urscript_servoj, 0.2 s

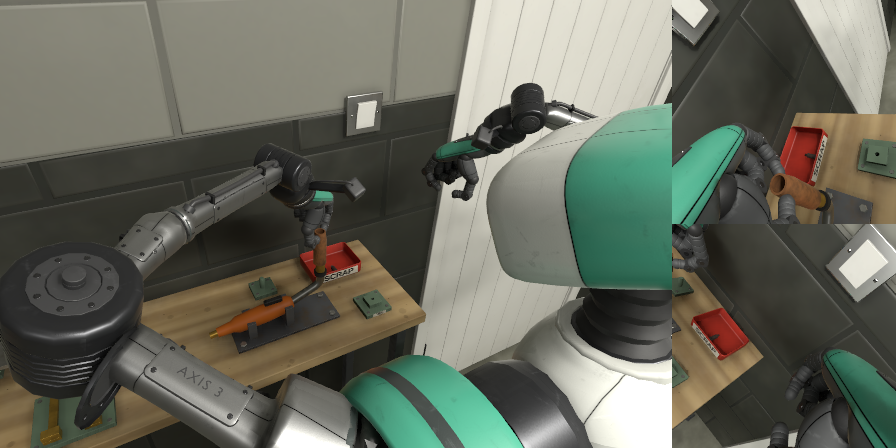R joints 110 67 -78 121 83 -78 38, 477 -187 226, 0 0 -100, 95 30 0, 13, tips 17 27 106, 17 66 107, 6 43 74, -10 41 66, -21 39 60. L joints -51 134 69 107 102 -49 14, 518 70 177, 1 1 -100, -70 72 0, 8, tips 16 -31 108, 18 -64 110, 6 -45 63, -10 -43 56, -22 -42 51. Torso joints 226. Base. Camera -53 342 639, 73 -39 -56, -47 -88 1
servoj([1.9230, 1.1675, -1.3603, 2.1126, 1.4538, -1.3620, 0.6690]) # right
rq_move(221) # right
set_thumb([0.017, 0.027, 0.106]) # right
set_index([0.017, 0.066, 0.107]) # right
set_middle([0.006, 0.043, 0.074]) # right
set_ring([-0.010, 0.041, 0.066]) # right
set_little([-0.021, 0.039, 0.060]) # right
servoj([-0.8907, 2.3409, 1.1969, 1.8655, 1.7715, -0.8610, 0.2400]) # left
rq_move(234) # left
set_thumb([0.016, -0.031, 0.108]) # left
set_index([0.018, -0.064, 0.110]) # left
set_middle([0.006, -0.045, 0.063]) # left
set_ring([-0.010, -0.043, 0.056]) # left
set_little([-0.022, -0.042, 0.051]) # left
set_torso([0.226])
set_base([0.000, 0.000, 0.0000])

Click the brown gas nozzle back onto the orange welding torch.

set_index([0.017, 0.067, 0.107]) # right
set_ring([-0.010, 0.041, 0.065]) # right
set_little([-0.021, 0.039, 0.059]) # right
servoj([-0.8970, 2.3411, 1.1892, 1.8687, 1.7619, -0.8501, 0.2439]) # left
rq_move(255) # left
set_thumb([0.020, -0.058, 0.090]) # left
set_index([0.024, -0.036, 0.089]) # left
set_ring([-0.011, -0.043, 0.055]) # left
set_little([-0.021, -0.041, 0.051]) # left
set_base([0.000, 0.000, 0.0001])
